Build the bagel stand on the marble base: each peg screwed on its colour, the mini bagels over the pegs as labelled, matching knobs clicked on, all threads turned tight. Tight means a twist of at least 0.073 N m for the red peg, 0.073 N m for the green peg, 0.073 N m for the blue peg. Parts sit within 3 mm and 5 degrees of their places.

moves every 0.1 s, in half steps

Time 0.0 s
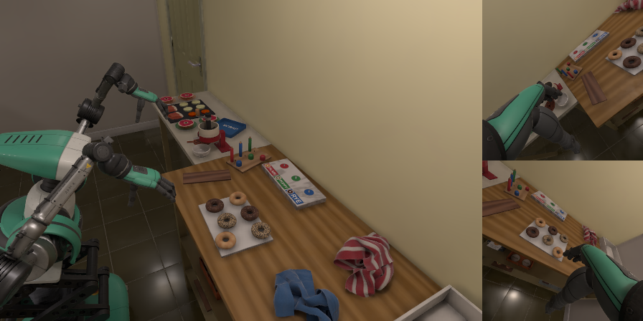C534 R434648424501600501594499533096t515488623i521606624m504606625r487607622l472604602e373640351 L409638538499600500406499467096t515512623i521394624m504394625r487393622l472396602e334644569

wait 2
Li501500500r500511501l500502501
Li502500500m501500500r500542494l502524507
Lm502500500r502564467l506554496
Li502500500r503552448l507562468
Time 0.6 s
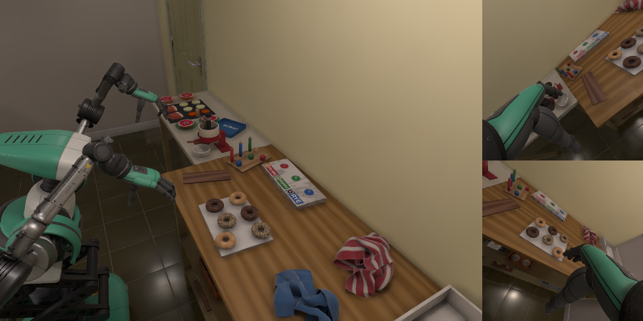C534 R434649424501600501594499533096t515488623i521606624m504606625r487607622l472604602e373640351 L409638538499600500406499467096t515512623i523395624m505394625r488435615l474421609e334644569

Lr502525453l504539454
Lr501504475l501512464
Ll500500483
Lr500499497
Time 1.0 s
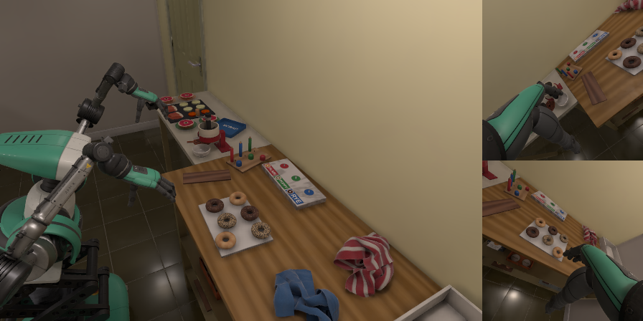C534 R434649424501600501594499533096t515488623i521606624m504606625r487607622l472604602e373640351 L409638538499600500406499467096t515512623i524395624m506394625r490460568l478461564e334644569

R500498500 Ll501500497
R498496501 Lr500500499
R497492499e496490499 L500502500e496496501
R497486499e493484498 Le492492503
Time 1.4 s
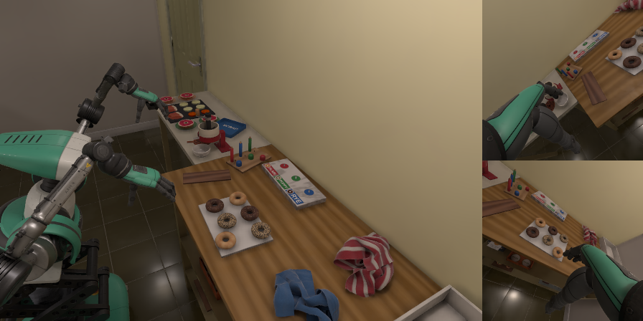C534 R434648424500600501594499533096t515488623i521606624m504606625r487607622l472604602e372639351 L410638538499600500406499467096t515512623i524395624m506394625r490460566l479461560e334643569

R497482499e493478498 Le491488503
R497484499e493476498 Le491488505
R500480500e491472499 Le489486504
R500476500e491470499 Le487484504
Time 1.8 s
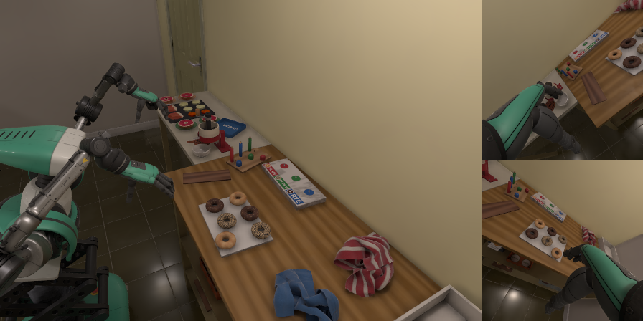C534 R434644424501600501594499533096t515488623i521606624m504606625r487607622l472604602e371634351 L410638538499600500406499467096t515512623i524395624m506394625r490460566l479461560e331641570

R498474501e491466499 Le485482505
R498472501e489462497 Le483478506
R497468499501500497500e487458498 L500502500e481476506
R499466498e487454498 Le481474506
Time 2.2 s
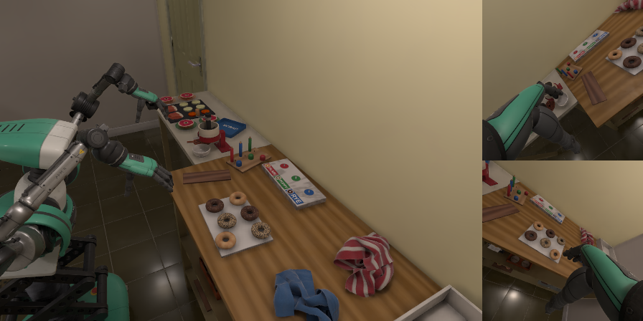C534 R433638424501600501594499533096t515488623i521606624m504606625r487607622l472604602e368626351 L410638538499600500406499466096t515512623i524395624m506394625r490460566l479461560e328636571

R500464500e487450500 Le480472504
R500464500e490448501 Le480470504
R500462500e489448499 Le480470504
R500458500e487444500 L499502498e480468503
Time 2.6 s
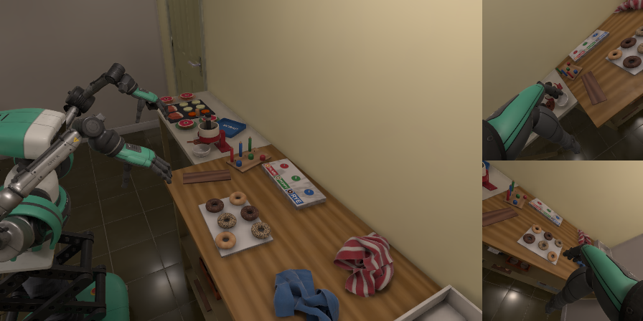C534 R433630424501600501594498533096t515488623i521606624m504606625r487607622l472604602e366615350 L410638538499600500406499467096t515512623i524395624m506394625r490460566l479461560e324630572

R500458500e488444502 Le480466503
R499456498e490444501 Le480466503
R500456500e490444501 Le482466502
R500454500e489442504 Le482466502
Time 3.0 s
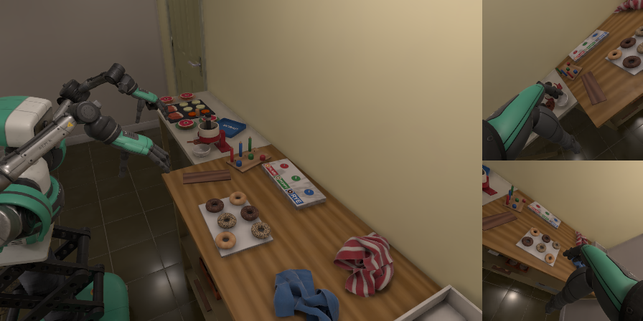C534 R433620424501600501594498533096t515488623i521606624m504606625r487607622l472604602e363603351 L410638538499600500406499466096t515512623i524395624m506394625r490460566l479461560e320623572

R500454500e491444503 L498502501e484466501
R500452500e491444503 L498500501e484464501
R500452500500500500500e491444505 Le485464499
R500454500e493446504 Le487466500
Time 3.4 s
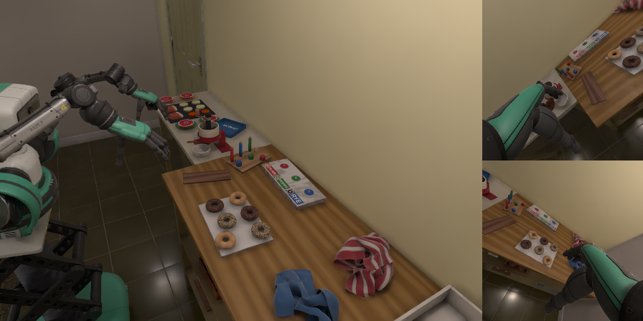C534 R433610424501600501594498533096t515488623i521606624m504606625r487607622l472604602e361591352 L410638538499600500406499466096t515512623i524395624m506394625r490460566l479461560e316615572

R500452500e493448504 Le487466500
R500454500e492450503 Le487466500
R500460500e494452502 L498500501e489468499
R500460500e494450502 Le489466499
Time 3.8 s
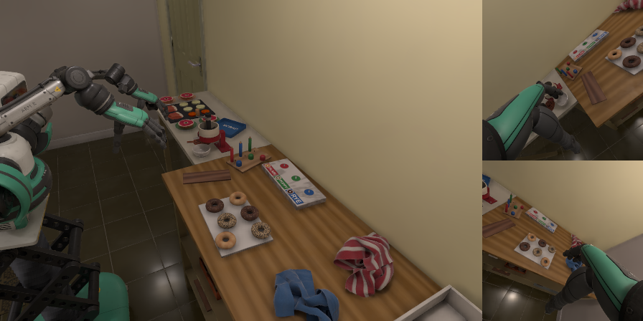C534 R433602424501600501594499533096t515488623i521606624m504606625r487607622l472604602e360580352 L410638538499600500406499466096t515512623i524395624m506394625r490460566l479461560e314608572

R500458500e495450504 Le491464499
R500456500e495452504 Le493466498
R500460500e497454503 Le493468498
R502460499e496454501 Le494466500
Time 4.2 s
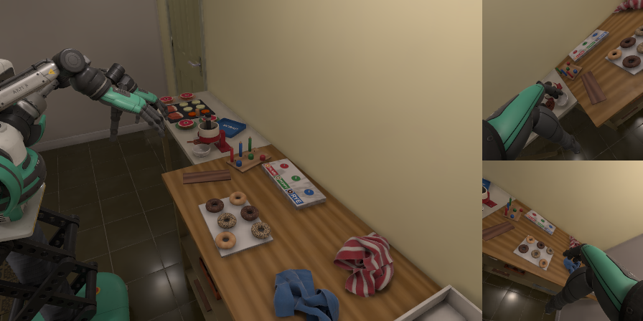C534 R433592424501600501594499533096t515488623i521606624m504606625r487607622l472604602e359570353 L410638538499600500406499466096t515512623i524395624m506394625r490460566l479461560e312601572

R502462499e496454501 Le496466499
R500464500e498454501 L499498498e496466499
R500466500e498454501 Le496464499
R500468500500500500500e498458501 Le497468499
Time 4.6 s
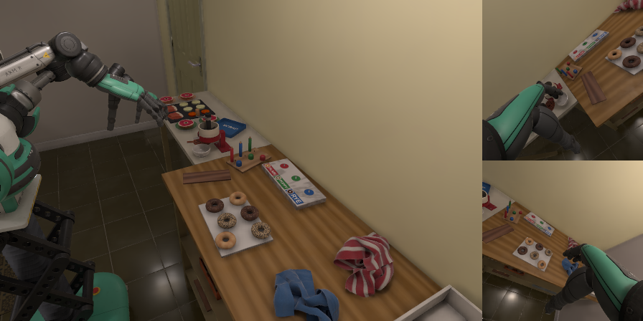C534 R434584424501600501594498533096t515488623i521606624m504606625r487607622l472604602e358561353 L410638538499600500406499466096t515512623i524395624m506394625r490460566l479461560e311594572

R500472500e501466502 L498500501e497474499
R500474500e501472502 Le497480499
R500474500e501474502 Le498482501
R500478500e501478502 L500498500e500484500
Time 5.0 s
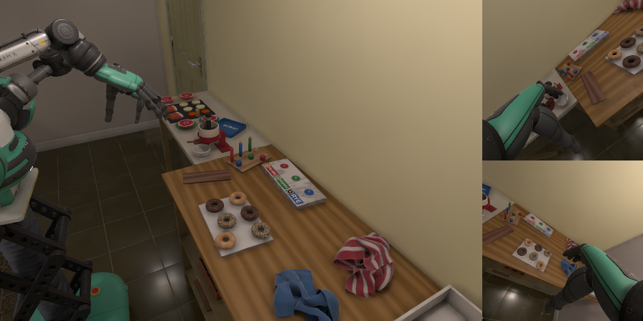C534 R434579424501600501594499533096t515488623i521606624m504606625r487607622l472604602e358554353 L409638538499600500406499466096t515512623i524395624m506394625r490460566l479461560e311589572

R500480500500500500500e501480502 Le500484500
R500484500e501484502
R500486500e501488502 L500496500
R500490500e503492501
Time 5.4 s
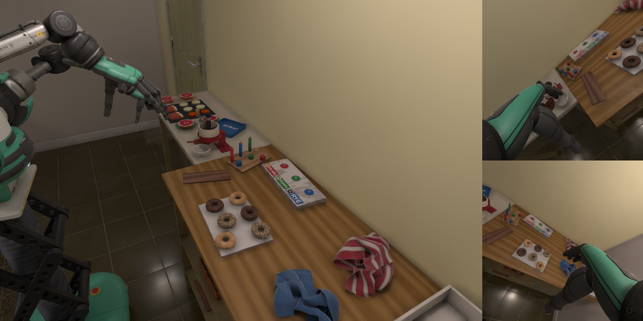C534 R434575424501600501594499533096t515488623i521606624m504606625r487607622l472604602e358551353 L410638538499600500406499466096t515512623i524395624m506394625r490460566l479461560e311586571

hold
hold
hold
R500498500
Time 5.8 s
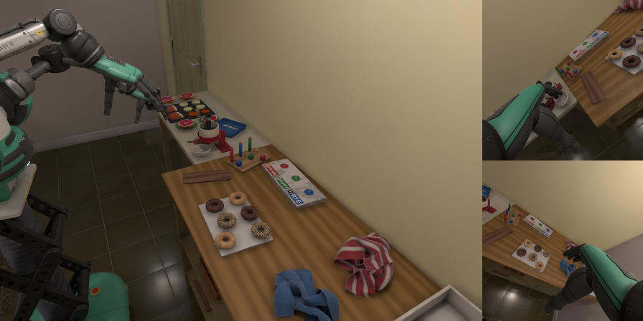C534 R434575424501600501594499533096t515488623i521606624m504606625r487607622l472604602e358550353 L410638538499600500406499466096t515512623i524395624m506394625r490460566l479461560e311586571

hold
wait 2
B503500495
B507499488
B513498479
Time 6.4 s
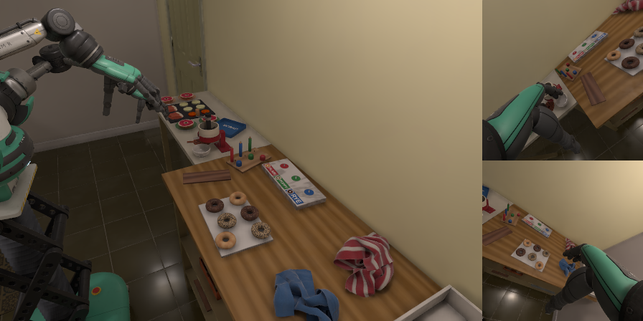C534 R434575424501600501595499532096t515488623i521606624m504606625r487607622l472604602e358550353 L411638537500600500406500467096t515512623i524395624m506394625r490460566l479461560e314586572

B517498472
B522497464
B526496457
B531495451
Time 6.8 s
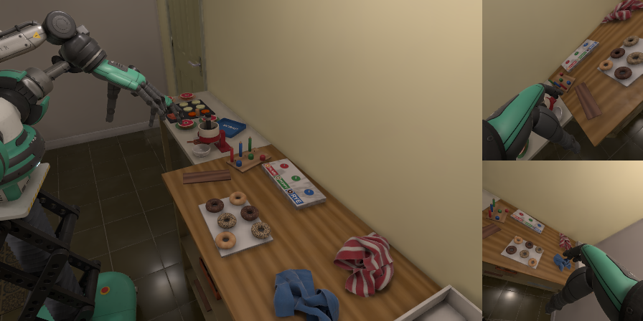C534 R440575412501600501597499522096t515488623i521606624m504606625r487607622l472604602e357550350 L429638528500600500403500477096t515512623i524395624m506394625r490460566l479461560e335586572

B534495445
B537494440
B539494435
B541493432
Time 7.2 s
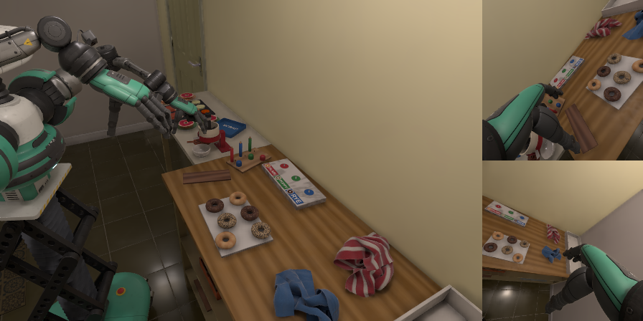C534 R447575392501600501600499505096t515488623i521606624m504606625r487607622l472604602e354550345 L456638508499600500400499494096t515512623i524395624m506394625r490460566l479461560e371586568

B542493430
B543492429
B544493428
B543493428
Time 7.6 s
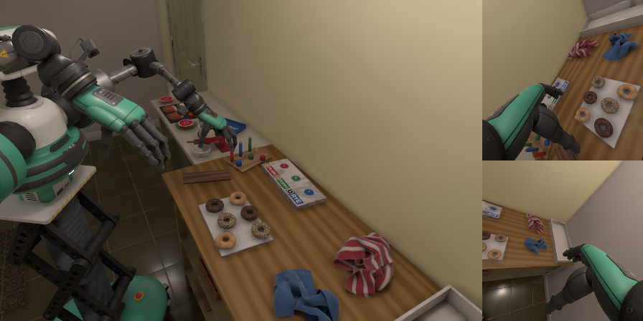C534 R451575367501600501599499484096t515488623i521606624m504606625r487607622l472604602e350550340 L483638478499600500401499515096t515512623i524395624m506394625r490460566l479461560e413586554

B542493430
B541493432
B539493436
B536494440
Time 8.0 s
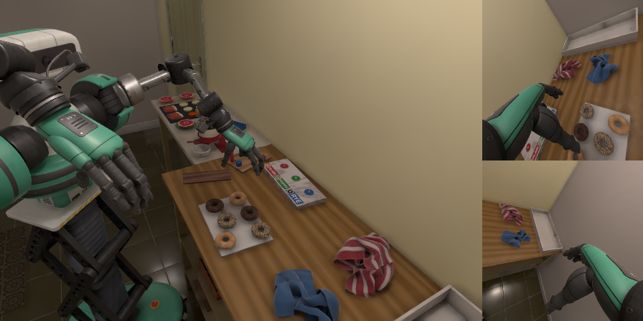C534 R449575342501600500594499465096t515488623i521606624m504606625r487607622l472604602e345550336 L503638445499600500406499534096t515512623i524395624m506394625r490460566l479461560e449586534

B533495446
B530496451
B526496458
B521497465
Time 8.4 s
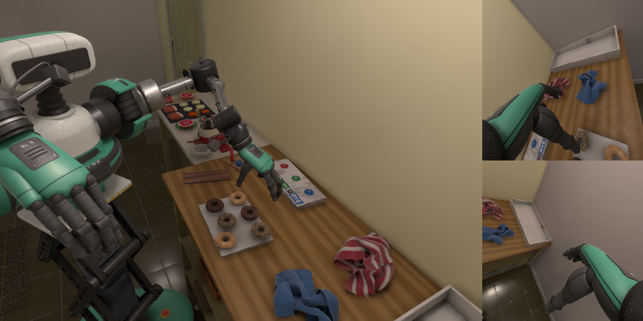C534 R445575324501600500588499452096t515488623i521606624m504606625r487607622l472604602e341550334 L513638418499600500412499548096t515512623i524395624m506394625r490460566l479461560e472586514

B517498472
B512499480
B507499488
hold
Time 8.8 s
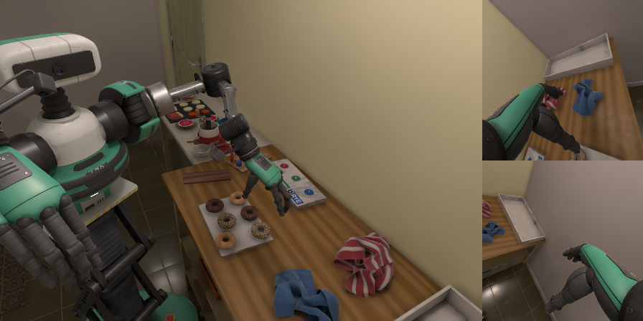C534 R442575317501600500584499446096t515488623i521606624m504606625r487607622l472604602e339550333 L516638406499600501415499553096t515512623i524395624m506394625r490460566l479461560e482586505

hold
hold
hold
hold
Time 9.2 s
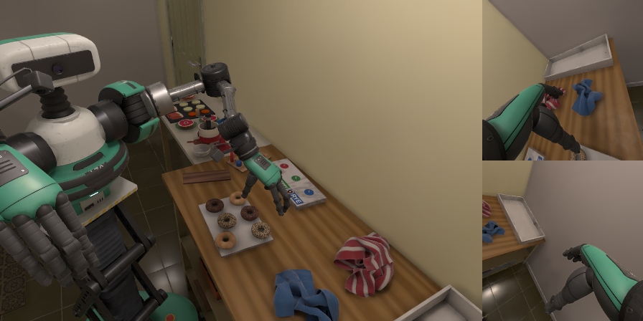C534 R441575318501600500584499446096t515488623i521606624m504606625r487607622l472604602e339550333 L516638407500600500415500553096t515512623i524395624m506394625r490460566l479461560e482586505

hold
Le502508499
Le505528503
Le508546499
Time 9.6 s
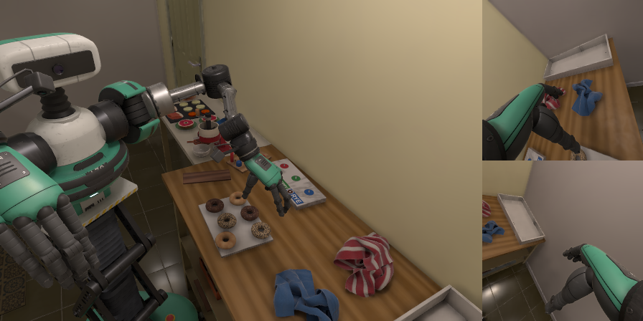C534 R442575317501600500584499446096t515488623i521606624m504606625r487607622l472604602e339550333 L516638406500600500415499553096t515512623i524395624m506394625r490460566l479461560e482588505

Le509554501
Re500502500 Le506554498
Le504554499
Le504554492
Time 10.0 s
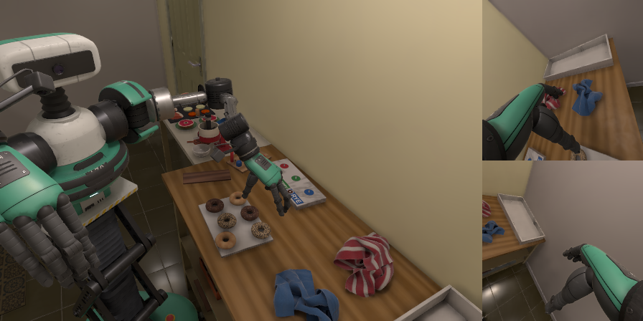C534 R442575317501600500584499446096t515488623i521606624m504606625r487607622l472604602e339550333 L516638407499600500415499553096t515512623i524395624m506394625r490460566l479461560e484599505

Le502554493
Le502554487
L500500500e499558485
Le497562480
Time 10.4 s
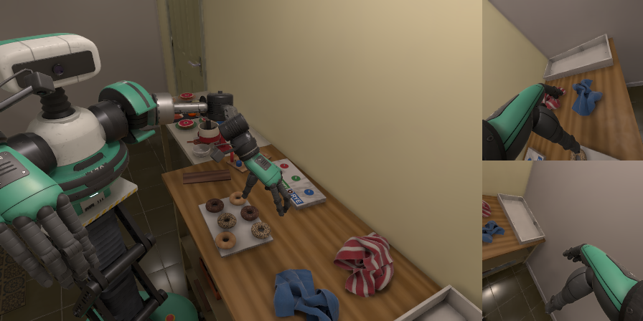C534 R442575317501600500584499446096t515488623i521606624m504606625r487607622l472604602e339550333 L516638406499600500416499554096t515512623i524395624m506394625r490460566l479461560e484611502

Le494564477
Le493566473
Le491566465
L500500500502500499500e487570460
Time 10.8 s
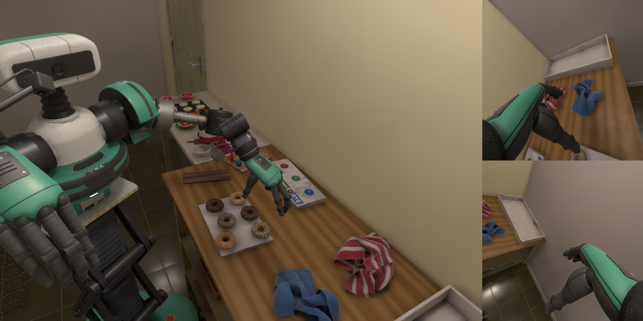C534 R442575317501600500584499446096t515488623i521606624m504606625r487607622l472604602e339550333 L516638407499600500416499554096t515512623i524395624m506394625r490460566l479461560e482625497

Le482570453
Le479570448
Le473568444
Le468564437
